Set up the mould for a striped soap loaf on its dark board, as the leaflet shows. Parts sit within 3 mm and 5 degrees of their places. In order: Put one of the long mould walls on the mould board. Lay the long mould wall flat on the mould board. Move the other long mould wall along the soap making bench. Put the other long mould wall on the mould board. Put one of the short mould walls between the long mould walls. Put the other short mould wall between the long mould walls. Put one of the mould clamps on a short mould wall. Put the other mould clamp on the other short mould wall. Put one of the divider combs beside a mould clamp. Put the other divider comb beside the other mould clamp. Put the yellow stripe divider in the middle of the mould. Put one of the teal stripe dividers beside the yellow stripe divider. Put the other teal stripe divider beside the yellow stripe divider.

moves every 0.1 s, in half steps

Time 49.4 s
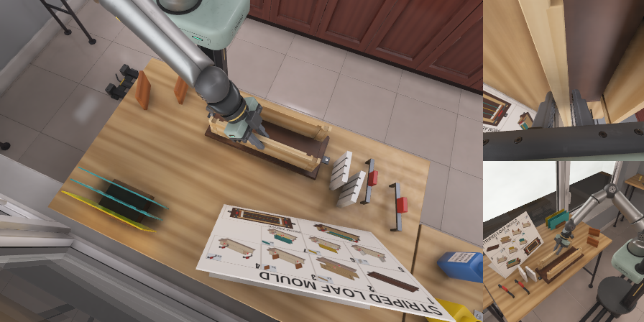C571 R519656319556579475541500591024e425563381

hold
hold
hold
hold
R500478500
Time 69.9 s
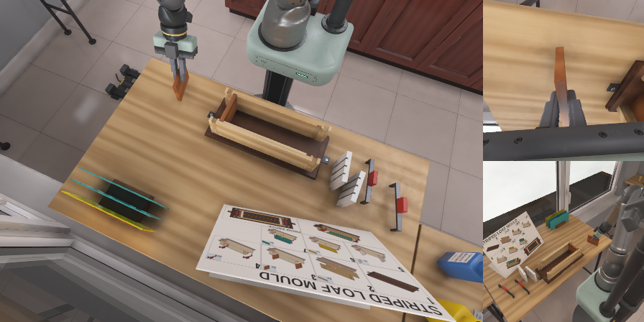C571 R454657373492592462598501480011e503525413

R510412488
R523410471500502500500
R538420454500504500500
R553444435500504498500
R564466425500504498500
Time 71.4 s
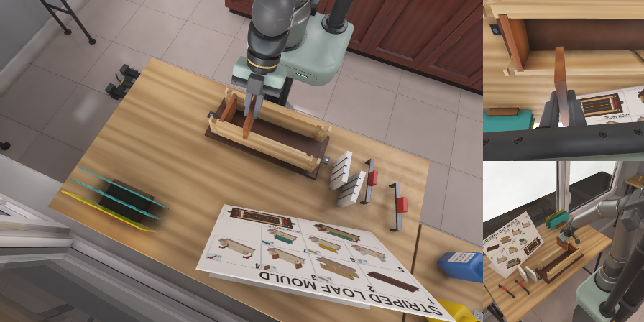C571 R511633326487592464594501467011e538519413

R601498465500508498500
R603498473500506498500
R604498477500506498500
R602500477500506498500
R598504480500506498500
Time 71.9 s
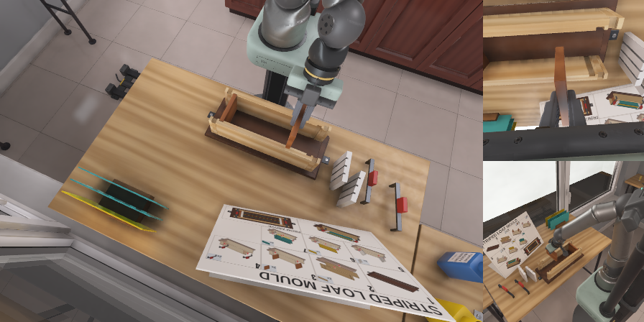C571 R539632320485592465592500462011e538519409

R590506481500506500500
R568512485e471508454
R545516490500504498500e476508458
R522516496
R506512499
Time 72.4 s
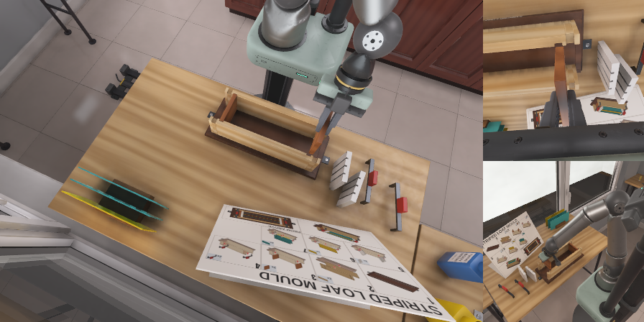C571 R553636318484592465591500459011e533521399

hold
R498502502
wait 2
R500500500
hold
R500502500
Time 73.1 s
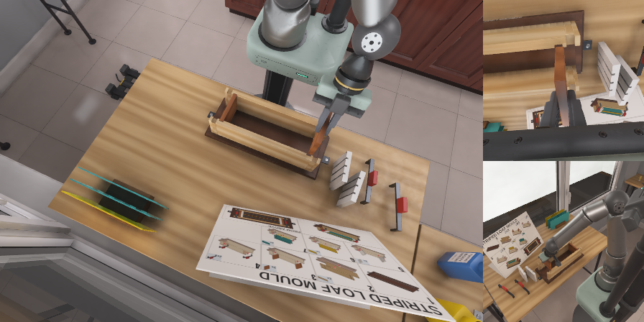C571 R553636318484592465591500459011e532521398

R498508498
R498514498
R498518500
R500520500
R500530500
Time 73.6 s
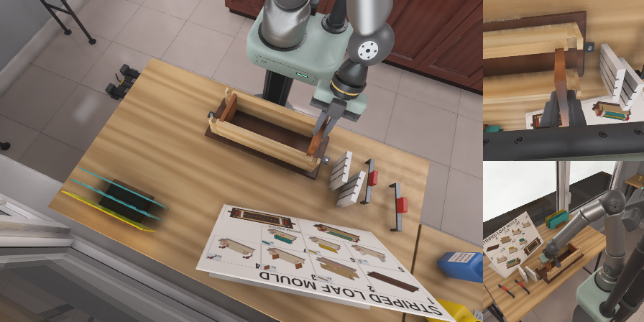C571 R552641317484592465591500459011e531522394

R500542500
R500550500
R500554500
R500550500e491522451
R500540500e493518461
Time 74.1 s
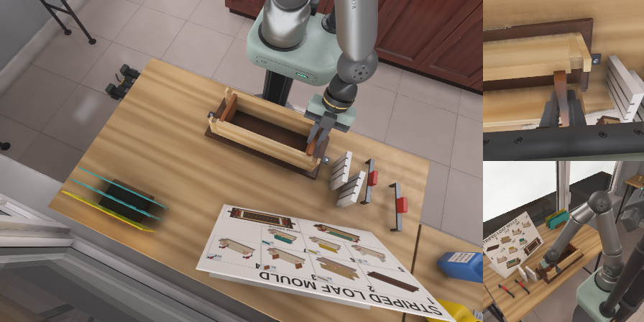C571 R552655317484592465591500459011e529527381

R500526500e497512474
R500514500e499506486
Re499502494
R500502500
hold
R500502500500500500500
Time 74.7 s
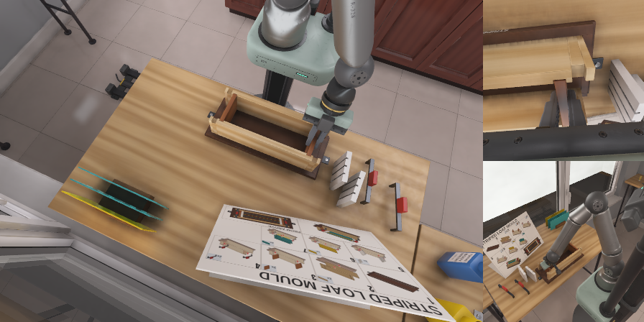C571 R553657317484592465591500459011e528528377

hold
hold
R500502500500500500513
hold
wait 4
R500482500
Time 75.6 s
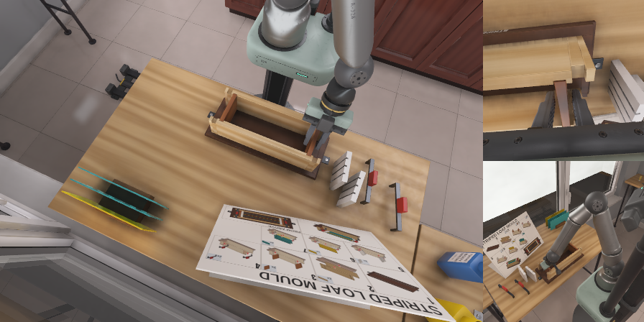C571 R553657317484592465591500459024e528528377

R502460500
R513436494498498500500
R527426481498496498509
R550442464497492496500
R572468450497490492500
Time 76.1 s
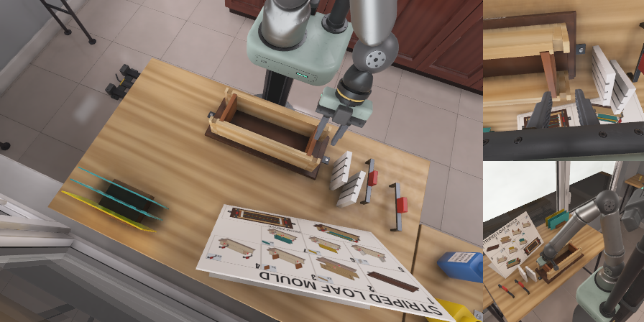C571 R559642314487592463593498462033e530524388

R585488442495488493500e494524446
R589498441495488495500
R587504441495490495500
R587504443497490496500
R585504444498490500500
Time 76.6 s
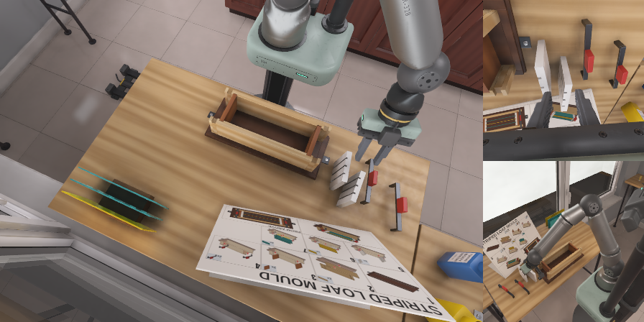C571 R583641298495591459596492472033e532532370

R585504442499490504500
R585506444499490506500e536550430
R582508446499492506500e541554434
R574518450499492506500
R565530455499494506500
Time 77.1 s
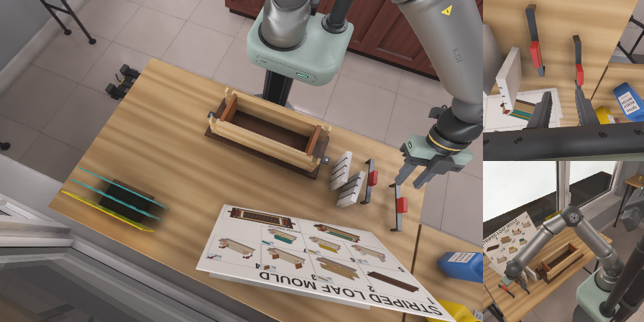C571 R604643285494591459598497479033e544546352

R543538470499496506500
R521540484
R509528494500498500500
R504516499
R500506500
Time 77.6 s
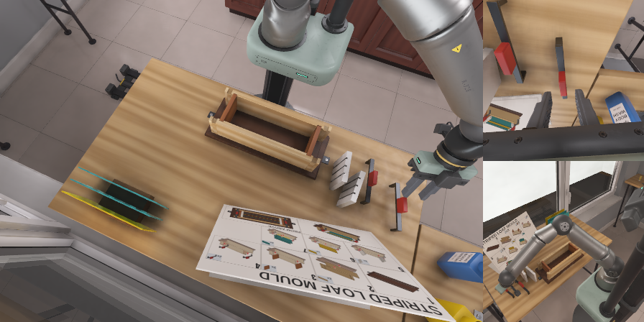C571 R613652279492591459598500482033e551554346

hold
hold
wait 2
R498500500
hold
hold
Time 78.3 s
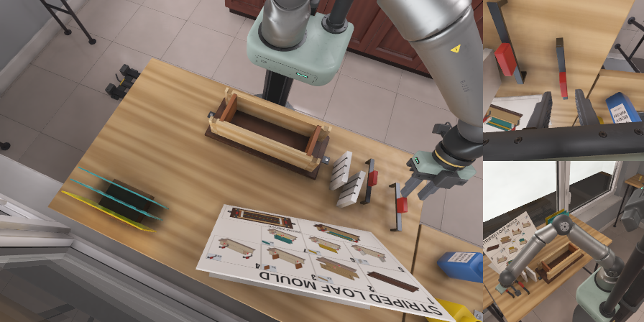C571 R612652280492591459598500482033e551554346

hold
R499518492
R497536484
R496544480
R495540483e502530479
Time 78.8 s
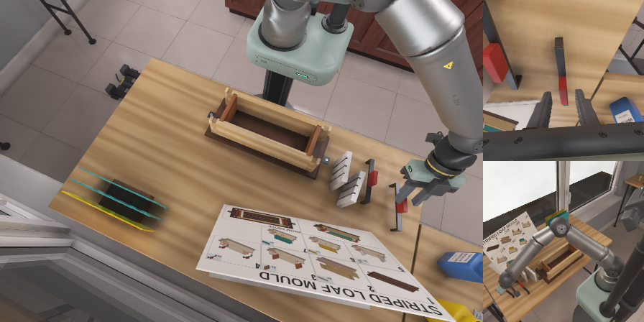C571 R612660276492591459598500482033e552558343

R495532487
R498518490
R502506498
R500502500
hold
hold
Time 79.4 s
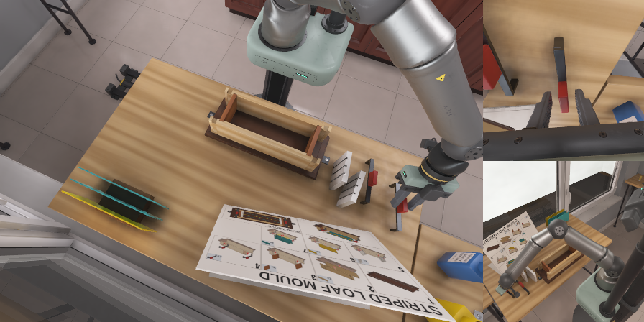C571 R611663275492591459598500482033e552561341

R500500500500502500467
hold
hold
hold
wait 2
R500478500
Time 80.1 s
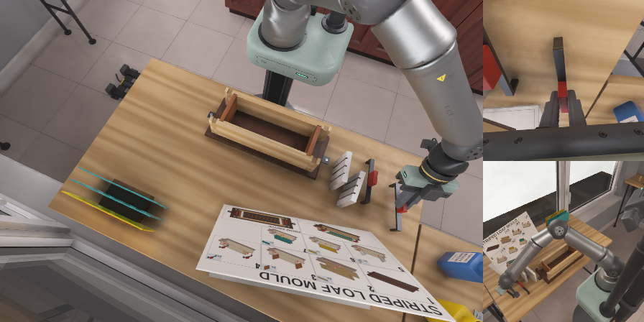C571 R611663275492591459598500481011e552561341

R500454500
R496426503
R491410508e475456529
R477402518500502500500e466448539
R461410530500504500500e462440550
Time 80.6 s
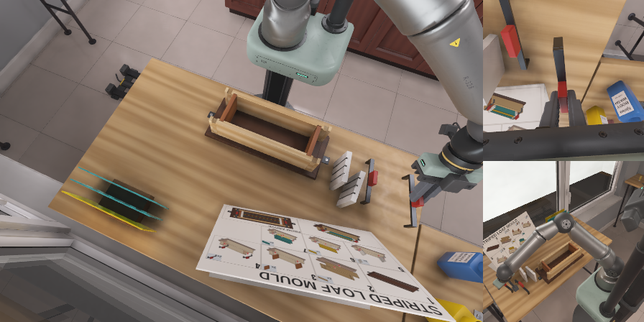C571 R609643277492591459598500481011e547551348

R443432545500508500500e460436558
R429456558500510500500e457438567
R421478565500510500500e460444570
R417494568502512500500e464448572
R415500569502512500500e473452572
